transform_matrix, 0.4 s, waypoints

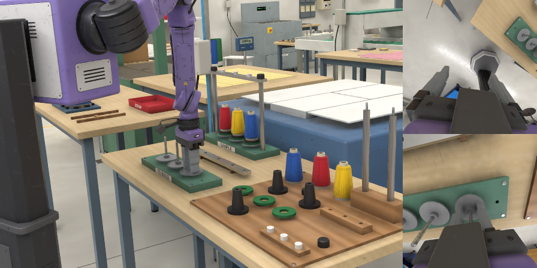R 422 -136 39, 0 0 -100, -42 -91 0, 33. L 360 330 363, 0 0 -100, 0 -100 0, 94. Base. Camera -784 -1088 534, 77 58 -25, 59 -81 -6
right matrix: 0.905 -0.424 -0.003 0.422 -0.424 -0.905 0.001 -0.136 -0.003 0.000 -1.000 0.039; gripper: 0.033
left matrix: 1.000 0.000 0.001 0.360 0.000 -1.000 0.000 0.330 0.001 0.000 -1.000 0.363; gripper: 0.094
base: 0.000 0.000 0.000

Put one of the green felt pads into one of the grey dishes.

right matrix: 0.906 -0.424 -0.003 0.422 -0.424 -0.906 0.002 -0.141 -0.004 -0.001 -1.000 0.114
left matrix: 1.000 0.000 0.001 0.360 0.000 -1.000 0.000 0.330 0.001 0.000 -1.000 0.364
